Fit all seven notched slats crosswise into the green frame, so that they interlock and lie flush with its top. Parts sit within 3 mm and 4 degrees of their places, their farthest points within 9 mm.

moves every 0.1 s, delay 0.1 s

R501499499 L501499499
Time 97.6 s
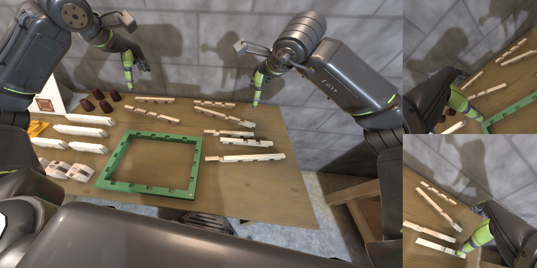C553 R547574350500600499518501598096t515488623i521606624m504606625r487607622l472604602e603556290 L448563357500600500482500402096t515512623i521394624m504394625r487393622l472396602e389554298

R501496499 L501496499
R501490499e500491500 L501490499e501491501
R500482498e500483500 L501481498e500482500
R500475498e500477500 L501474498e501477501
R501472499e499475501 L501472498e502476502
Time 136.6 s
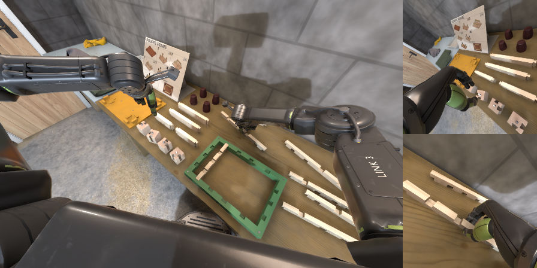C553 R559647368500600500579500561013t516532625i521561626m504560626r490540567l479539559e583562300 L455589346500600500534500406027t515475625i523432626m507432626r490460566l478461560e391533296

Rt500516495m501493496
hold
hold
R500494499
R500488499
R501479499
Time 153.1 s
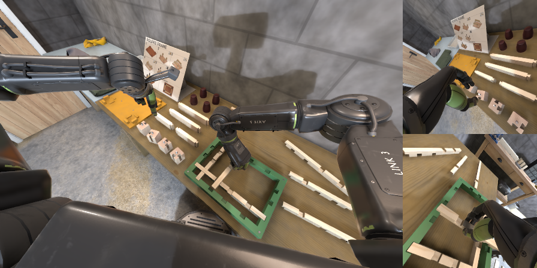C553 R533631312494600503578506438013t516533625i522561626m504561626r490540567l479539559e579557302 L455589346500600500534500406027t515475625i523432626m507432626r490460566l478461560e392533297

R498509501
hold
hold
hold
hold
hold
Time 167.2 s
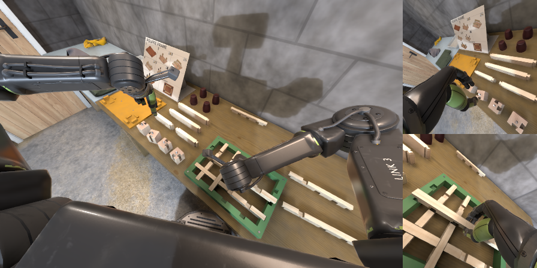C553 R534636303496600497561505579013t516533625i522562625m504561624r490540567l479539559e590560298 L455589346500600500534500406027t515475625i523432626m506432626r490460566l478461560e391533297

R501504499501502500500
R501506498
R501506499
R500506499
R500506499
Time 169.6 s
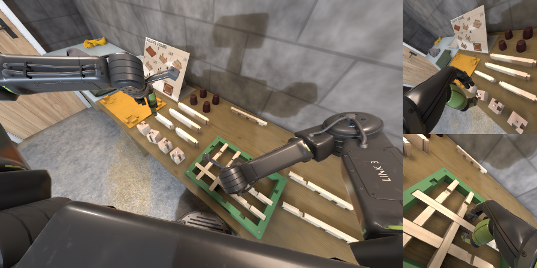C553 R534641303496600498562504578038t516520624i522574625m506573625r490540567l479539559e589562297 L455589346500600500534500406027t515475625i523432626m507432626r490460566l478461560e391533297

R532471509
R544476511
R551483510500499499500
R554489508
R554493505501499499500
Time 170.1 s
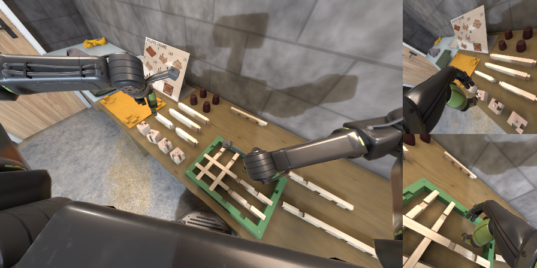C553 R551630308496600498562504578038t515520624i524573625m506573625r490540567l479539559e607550287 L455589346500600500534500406027t515475625i523432626m507432626r490460566l478461560e391533297

R555496502
R555497498e539502440
R555498494e534512434
R555500490500499499500e528514431
R554500486501499498500e520511431
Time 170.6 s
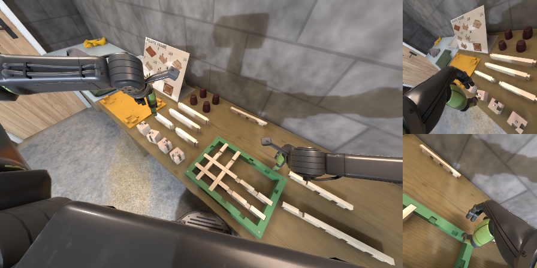C552 R580628309497600499561503579038t515520624i524573625m506573625r490540567l479539559e629549256 L455589346500600500534500406027t515475625i523432626m507432626r490460566l478461560e391533297

R553499482e513509431
R551499478e505509430
R549499475500499499500
R548500472
R545502470
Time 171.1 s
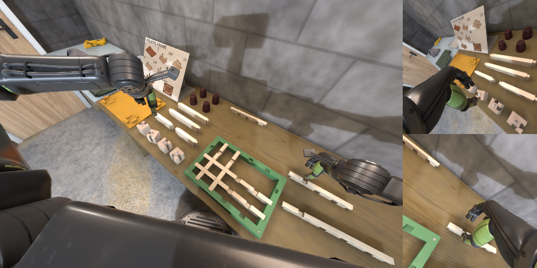C552 R611628298499600499560501580038t515520624i524573625m506573625r490540567l479539559e634555213 L455589346500600500534500406027t515475625i523432626m507432626r490460566l478461560e391533297

R539505470501500499500
R533509473
R523513480
R513514488
R505509495
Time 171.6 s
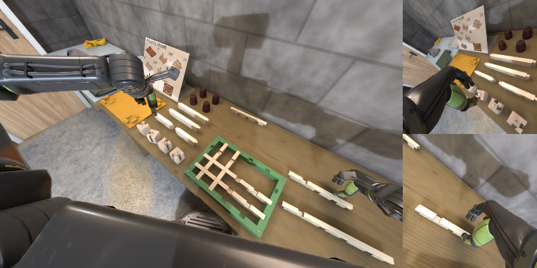C552 R628632286499600500560500580038t515520624i524573625m506573625r490540567l479539559e629556196 L455589346500600500534500406027t515475625i523432626m506432626r490460566l478461560e391533298

R501503498
hold
hold
hold
R499499500500499500500
R499501500
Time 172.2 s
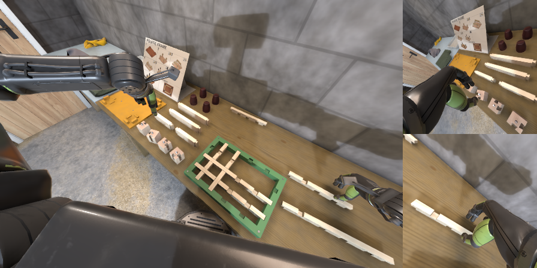C552 R630635285500600500560500580038t515520624i524573625m506573625r490540567l479539559e629556195 L455589346500600500534500406027t515475625i523432626m506432626r490460566l478461560e391533297

R499506500
R498512500
R498517499
R499519499
R499517500
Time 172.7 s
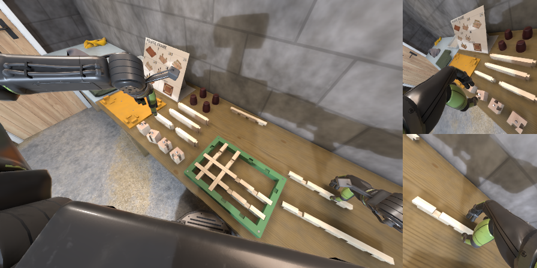C552 R629641285499600500559500581038t515520624i524573625m506573625r490540567l479539559e631556199 L455589346500600500534500406027t515475625i523432626m506432626r490460566l478461560e391533297

R499513500e505497514
R499509499e504495511
R499505500
hold
hold
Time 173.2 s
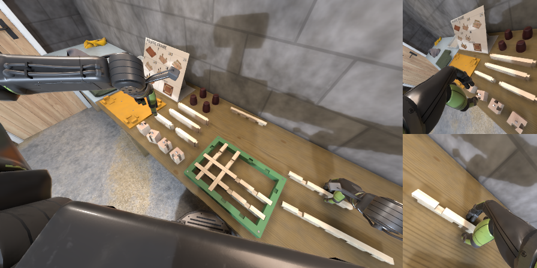C552 R629647285499600500559500581038t515520624i524573625m506573625r490540567l479539559e632555204 L455589346500600500534500406027t515475625i523432626m506432626r490460566l478461560e391533297

hold
hold
hold
R498498499
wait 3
Rt502515500i498493501m498492501
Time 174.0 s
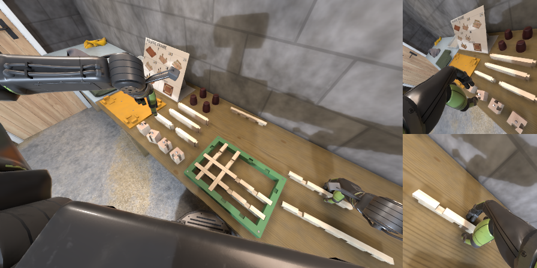C552 R629647285500600500559500581038t515520624i524573625m506573625r490540567l479539559e632555204 L455589346500600500534500406027t515475625i523432626m507432626r490460566l478461560e391533297

hold
Ri498492500m498491500
Ri499492499m499494500
Rm500495499
Rt499504500i499495499m500492499
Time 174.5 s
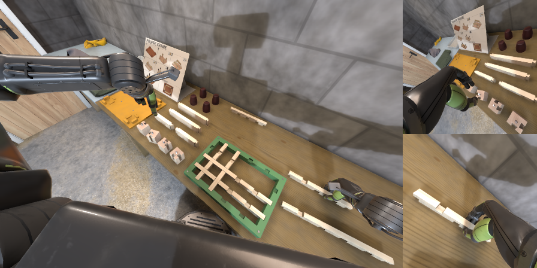C552 R629647285500600500559500581016t517533625i522564626m504564626r490540567l479539559e632555204 L455589346500600500534500406027t515475625i523432626m507432626r490460566l478461560e391533297

Rt499507499i499494499m501491498
Rt499510498i499493498m501491497
Rt500513497i499492498
Rt500516495i500492498
Rt500518494m500493496
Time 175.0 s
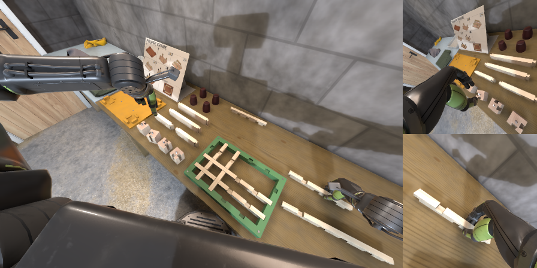C552 R629647285500600500559500581013t516532626i520561626m505560626r490540567l479539559e632555204 L455589346500600500534500406027t515475625i523432626m507432626r490460566l478461560e391533297

hold
hold
R499494500t497503499i500499499m499500500
R499487500t497505498
R499479499t497507497i500499498m500499499
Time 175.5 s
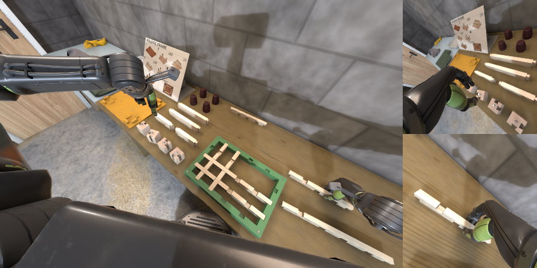C552 R629645285499600500559500581014t515533625i521562626m504562626r490540567l479539559e632555203 L455589346500600500534500406027t515475625i523432626m507432626r490460566l478461560e391533297

R499474499t498509497i500497498
R500474499t500511497i500495498m501495498
R499479499t500512497i499493499m501493497
R499488499
hold
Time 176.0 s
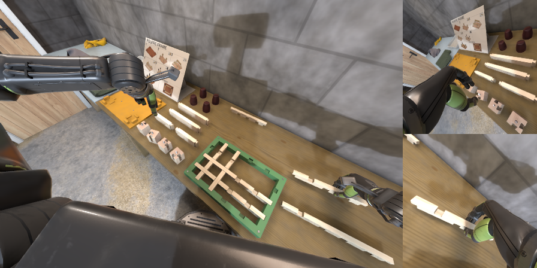C552 R629634285500600500559500581014t513534624i521562625m504563626r490540567l479539559e630554197 L455589346500600500534500406027t515475625i523432626m506432626r490460566l478461560e391533298

hold
R500499500
R499497500500501500500
R494489500500504500500
R485482501501509500500
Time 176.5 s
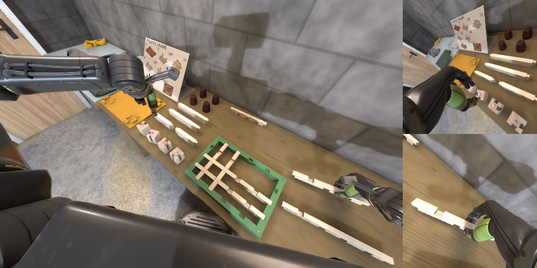C552 R628632285499600500561500579014t513534625i520562626m504563625r490540567l479539559e629554196 L455589346500600500534500406027t515475625i523432626m507432626r490460566l478461560e391533297

R471485502502518501500
R459491504502526502500
R451495505502531502500
R447498505503533501500
R445500505503533500500e504505604
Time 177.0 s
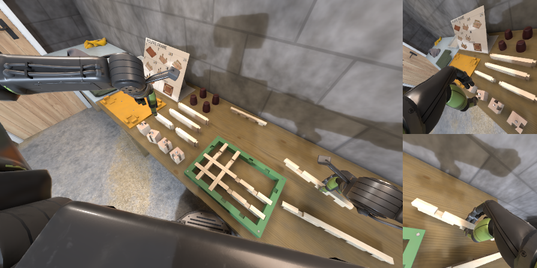C552 R607628287498600505590500543014t513534625i520562626m504563625r490540567l479539559e635555221 L455589346500600500534500406027t515475625i523432626m507432626r490460566l478461560e391533298

R444500505503532500500e488508611
R443499504502531500500e472510607
R441499503502531500500e457507601
R441499504502529499500e448500590
R442499505502528499500e441494576
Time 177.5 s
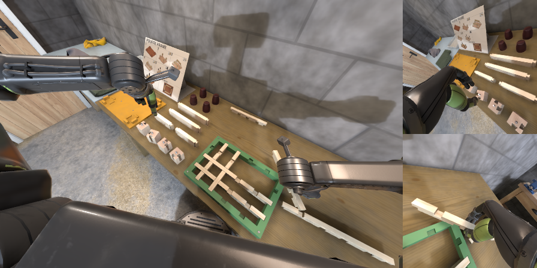C553 R577628289503599511599498488014t513534625i520562626m504563625r490540567l479539559e619558274 L455589346500600500534500406027t515475625i523432626m507432626r490460566l478461560e391533297

R442499504502527499500e438492562
R442500504502525499500e435488551
R442501504501524499500e435483542
R444503504501522500500e440489531
R451508503501519500500e453504519
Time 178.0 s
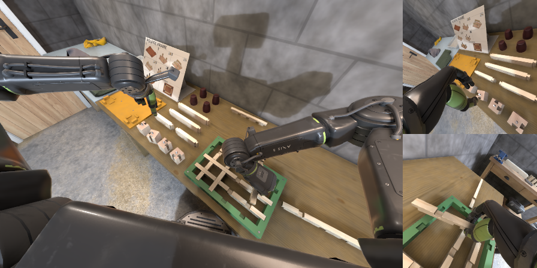C553 R551628291511599511586496449014t513534625i520562626m504563625r490540567l479539559e592553297 L455589346500600500534500406027t515475625i523432626m507432626r490460566l478461560e391533297

R460512502501515500500e464512512
R475515501501509501500
R488515500501504501500
R496509500500502501500
hold
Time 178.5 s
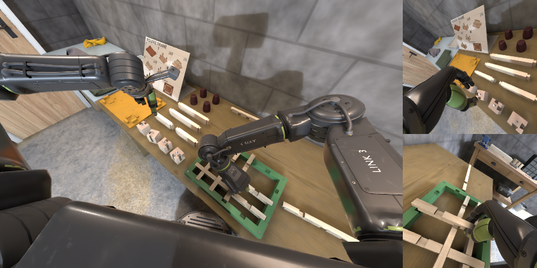C553 R536635293514599510574496433014t513534625i520562626m504563625r490540567l479539559e574558303 L455588346500600500534500406027t515475625i523432626m507432626r490460566l478461560e392533297

hold
hold
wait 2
R502500499
hold
hold
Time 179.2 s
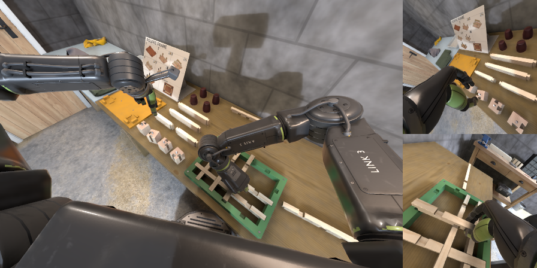C553 R536635293514599510574496433014t513534625i520562626m504563625r490540567l479539559e574558303 L455589346500600500534500406027t515475625i523432626m507432626r490460566l478461560e392533297

hold
R501501498
R501503498501501499500
R501503498
R501503498501501499500
R501504498
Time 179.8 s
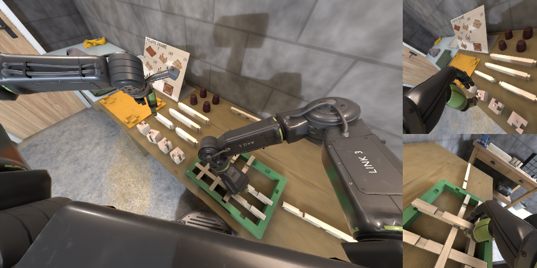C553 R536636292515598510574496433014t513534625i520562626m504563625r490540567l479539559e574559303 L455589346500600500534500406027t515475625i523432626m506432626r490460566l478461560e392533297

R501505499
R501506499
R500506499
R500506499
R501506499
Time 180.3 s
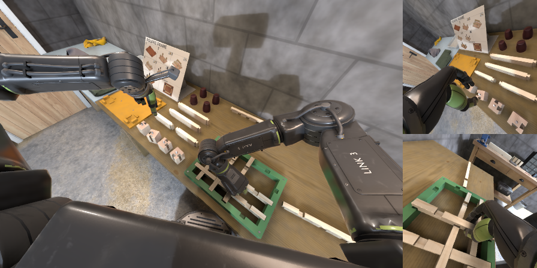C553 R536640292515598511573496432014t513534625i520562626m504563625r490540567l479539559e573561303 L455589346500600500534500406027t515475625i523432626m507432626r490460566l478461560e392533297

R501506499
R501507499
R501507499t500504499i501498500m499497500
R501506499t501506499m499496501
R501503499t502508498i502497499m499495500
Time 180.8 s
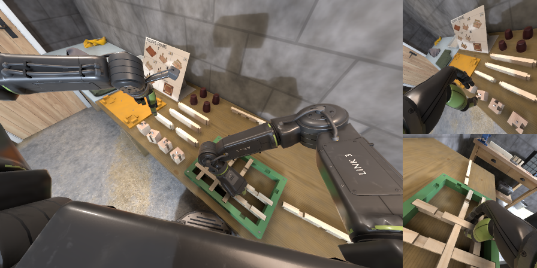C553 R536644292515598511573496432015t513533625i521562626m504563626r490540567l479539559e572564303 L455589346500600500534500406027t515475625i523432626m506432626r490460566l478461560e392533297

Rt502511497i501496498m500493499
Rt503513496i500495498m501492497
Rt503516495i498494498m501491495
Rt501506498i499499500m501499498
Rt500502500i500499500m500499500
R501499498t500498500i501501500m499501501
R501498498t500496500i501503500m499502501
R501498499t500495500i500505500m499505500
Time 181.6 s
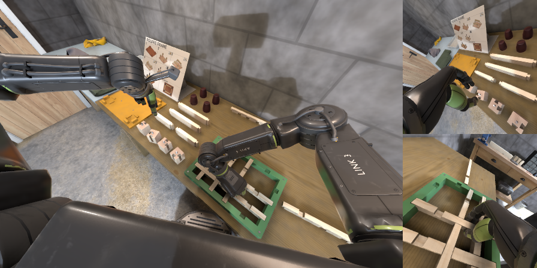C553 R536644292515598511573496432017t513531625i522563625m503564627r490540567l479539559e572564303 L455589346500600500534500406027t515475625i523432626m507432626r490460566l478461560e392533297

R501497499t501486499i501512500m501512499
R501495499t501489500i501508500m502509499
R501487499500501500500t501493500m503506499
R505478497500502500500t501499500m502501499
R517472492499507501500
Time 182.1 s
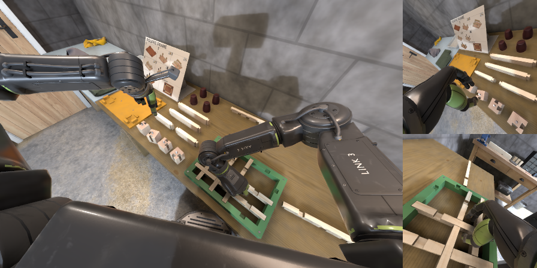C553 R536640292515598510573496432039t514519625i523573626m505574626r490540567l479539559e573562303 L455589346500600500534500406027t515475625i523432626m507432626r490460566l478461560e392533297

R530471485499514502500
R541476480499519503500m501500500
R548484478499521503500
R551490477499523503500
R550494476499523503500
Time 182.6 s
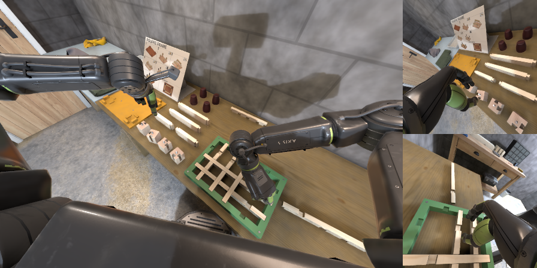C553 R558628282513599504546498411038t515520625i523573626m507574625r490540567l479539559e603553290 L455588346500600500534500406027t515475625i523432626m507432626r490460566l478461560e391533297

R551497475499523503500
R551499475499523503500
R551499476500524503500e544496431
R551499476500524503500e537496426
R551499476500523503500
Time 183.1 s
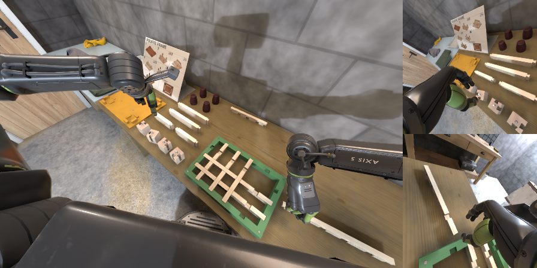C552 R585628270507600499504499400038t515520625i523573626m507574625r490540567l479539559e630551255 L455589346500600500534500406027t515475625i523432626m507432626r490460566l478461560e391533297

R551500476501523502500
R551501475501523502500
R549501476501523502500
R545504478501521502500
R538508481501518501500
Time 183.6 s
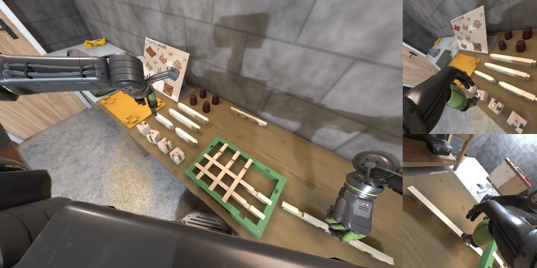C552 R611629258501600499463499407038t515520625i523573626m507574625r490540567l479539559e635554218 L455589346500600500534500406027t515475625i523432626m506432626r490460566l478461560e391533297

R527512486501512500500
R516514491501507500500
R507509496500504500500
R501502499
hold
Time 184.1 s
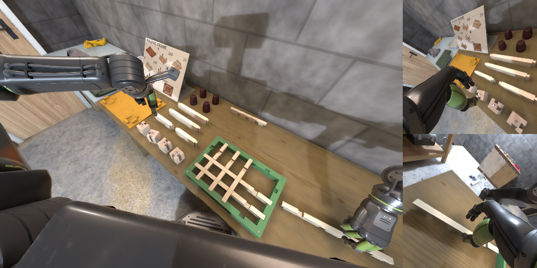C552 R620634254500600500450500413038t515520625i523573626m507574625r490540567l479539559e634555212 L455589346500600500534500406027t515475625i523432626m507432626r490460566l478461560e391533297

hold
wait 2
R498499500
hold
R498499500
hold
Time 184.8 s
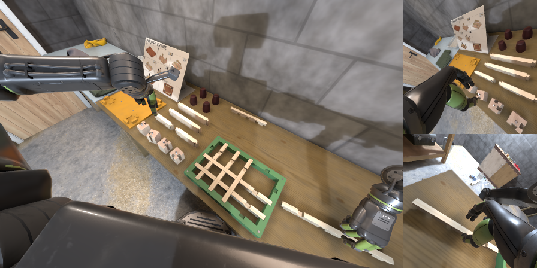C552 R619634254500600500451500413038t515520625i523573626m507574625r490540567l479539559e634555212 L455589346500600500534500406027t515475625i523432626m507432626r490460566l478461560e391533297

hold
hold
R499504498
R499510497
R499516497
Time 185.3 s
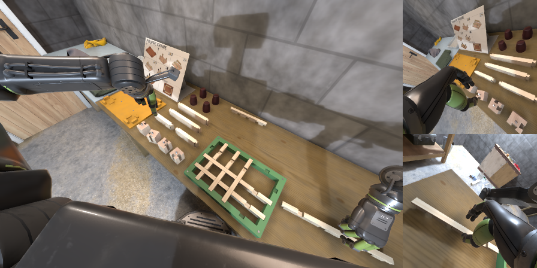C552 R619637254500600500450500413038t515520625i523573626m507574625r490540567l479539559e634555213 L455589346500600500534500406027t515475625i523432626m507432626r490460566l478461560e391533297

R499519498
R499519499
R499516499
R500511499
R500507500
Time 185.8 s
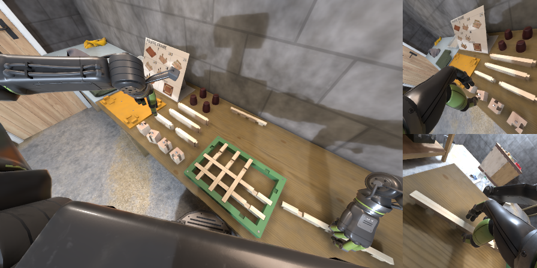C552 R619646253500600500450500413038t515520625i523573626m507574625r490540567l479539559e635555218 L455589346500600500534500406027t515475625i523432626m507432626r490460566l478461560e391533297

R499503499
hold
hold
hold
Rt502515500i498492501m497491501
hold
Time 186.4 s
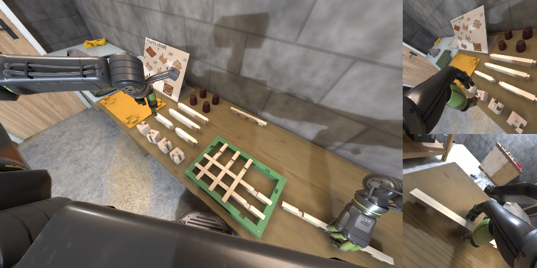C552 R619647253500600500450500413038t515520625i523573626m507574625r490540567l479539559e635555219 L455589346500600500534500406027t515475625i523432626m507432626r490460566l478461560e391533297

Ri498491500m498490500
Rt500506500i499493499m500493499
hold
Rt500505499i499494498m500495498
Rt500507498i499493498m500494498
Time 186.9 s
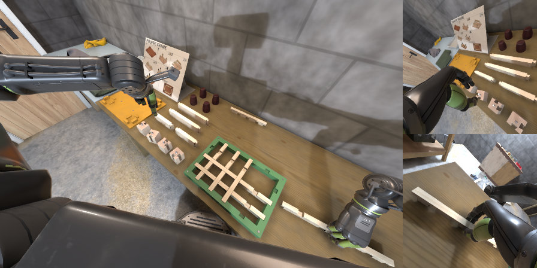C552 R619647253500600500450500413015t516532625i521563626m504563626r490540567l479539559e635555219 L455589346500600500534500406027t515475625i523432626m507432626r490460566l478461560e391533297

Rt500510497i499492497m500493497
Rt499511496i500491497m501492497
Rt499512496
Rt499514495i501492497m501494497
hold
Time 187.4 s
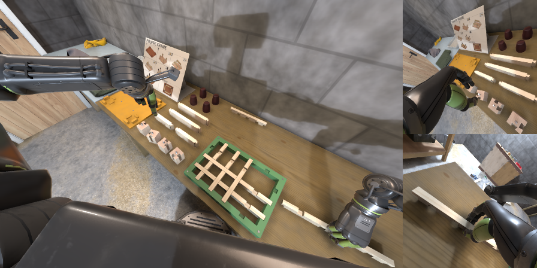C552 R619647253500600500450500413013t516532625i521560625m504560625r490540567l479539559e635555219 L455589346500600500534500406027t515475625i523432626m506432626r490460566l478461560e391533297

R499498500
R499494500
R499487499
R499479499
R499474499
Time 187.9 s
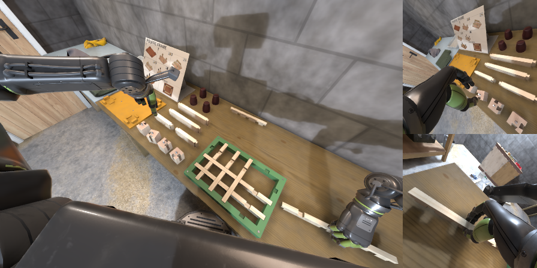C552 R619644253500600500451500413013t516532625i522560625m505560625r490540567l479539559e635555216 L455589346500600500534500406027t515475625i523432626m507432626r490460566l478461560e391533297

R499474499
R499479498
R500488499
hold
R499499500
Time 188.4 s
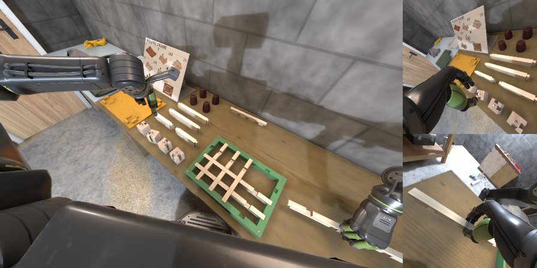C552 R619634253500600500451500413013t516532625i522560625m505560625r490540567l479539559e634555211 L455589346500600500534500406027t515475625i523432626m507432626r490460566l478461560e391533297

hold
R498498500500499500500
R494490503500494500500
R489483508501488500500
R481484514501480500500
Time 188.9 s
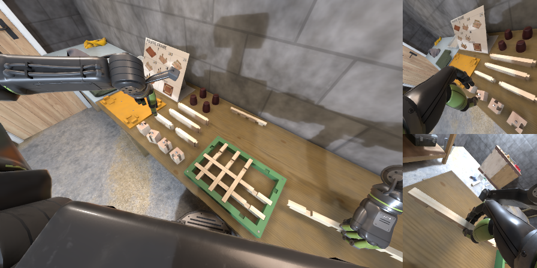C552 R618633254500600500454500411013t516532625i522560625m505560625r490540567l479539559e634555212 L455589346500600500534500406027t515475625i523432626m507432626r490460566l478461560e391533297

R475489519500473500500
R471494522500469500500
R470498523501468500500
R470499523501468501500
R470498522501468501500
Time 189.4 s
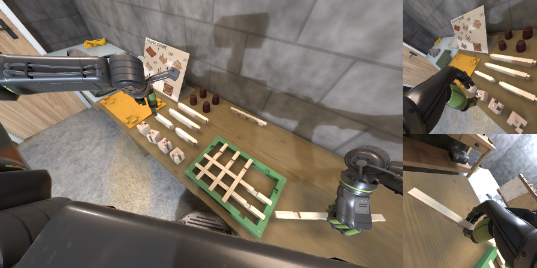C552 R604628265499600501507501400013t515532625i522560625m505560625r490540567l479539559e635554235 L455589346500600500534500406027t515475625i523432626m507432626r490460566l478461560e391533297

R471498522501467500500e491496552
R471499522500467500500
R471499523500468501500
R470499523500468501500
R471499522501468501500
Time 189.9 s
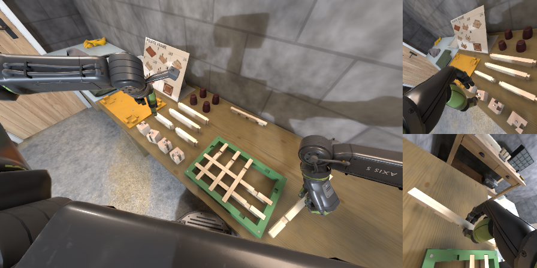C552 R588628278497600500563502422013t515532625i522560625m505560625r490540567l479539559e627553261 L455589346500600500534500406027t515475625i523432626m507432626r490460566l478461560e391533297

R471499522501468501500e474493542
R471499522500468501500e470488542
R471498523500467501500e470489537
R471498522500468501500
R471498522500468501500
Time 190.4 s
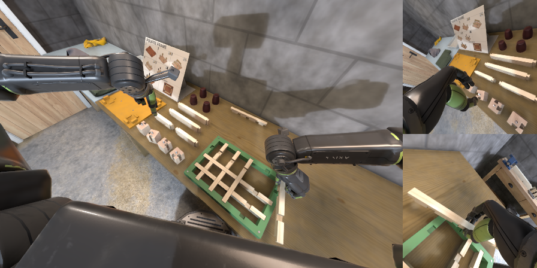C553 R574627289496600498594503466013t515532625i522560625m505560625r490540567l479539559e616549278 L455589346500600500534500406027t515475625i523432626m507432626r490460566l478461560e391533297

R472499522500468500500
R472499523500468500500
R471499523500468501500
R471499522500467501500
R472501522500468501500
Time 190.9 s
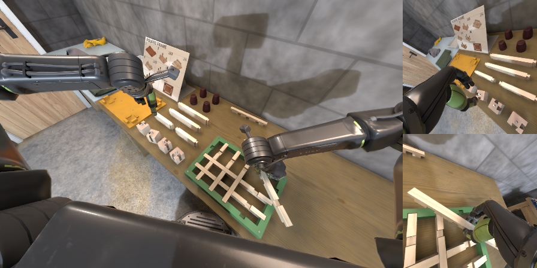C553 R557627303497600495595504531013t515532625i522560625m505560625r490540567l479539559e600547292 L455588346500600500534500406027t515475625i523432626m507432626r490460566l478461560e391533297

R473503522500469500500
R475507519500472500500
R479511516500476500500
R487515510500484501500
R495516504500492501500
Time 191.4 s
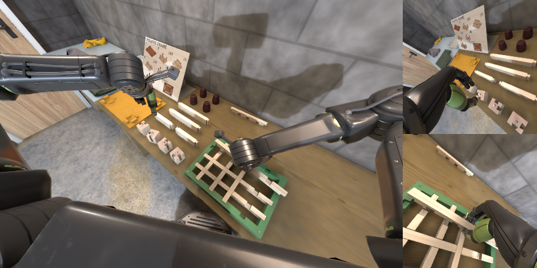C553 R544632313500600494567505574013t515532625i522560625m505560625r490540567l479539559e593547296 L455588346500600500534500406027t515475625i523432626m507432626r490460566l478461560e391533297

R499510500
hold
hold
hold
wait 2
R503499499
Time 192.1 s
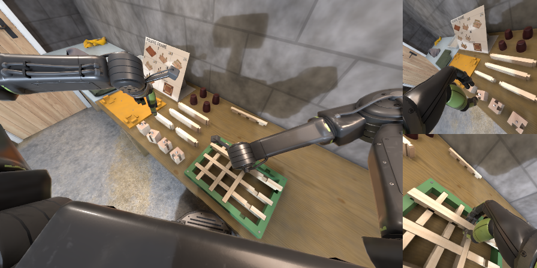C553 R543635314500600494565505576013t515532625i522560625m505560625r490540567l479539559e593549296 L455588346500600500534500406027t515475625i523432626m507432626r490460566l478461560e391533297

hold
hold
hold
R501501499
R501503499500501499500
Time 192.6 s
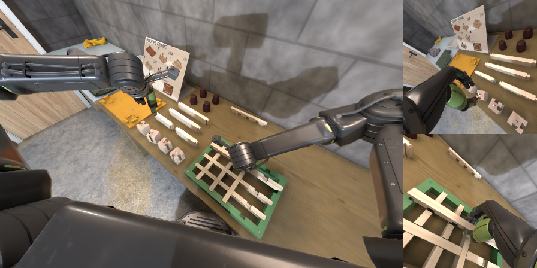C553 R543636314500600494565505576013t515532625i522560625m505560625r490540567l479539559e593549296 L455588346500600500534500406027t515475625i523432626m507432626r490460566l478461560e391533297

R501504500
R500503500500501500500
R500504499
R500505498
R501506499
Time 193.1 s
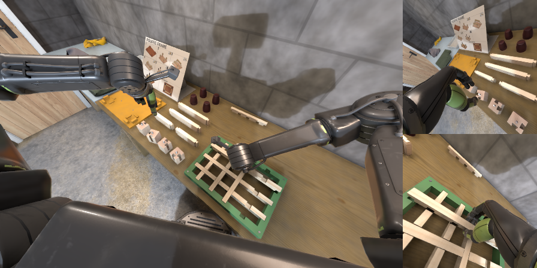C553 R543638314500600494566505575013t515532625i522560625m505560625r490540567l479539559e592551297 L455588346500600500534500406027t515475625i523432626m507432626r490460566l478461560e391533297

R501506499
R501506499
R501506499
R501506499
R501506499
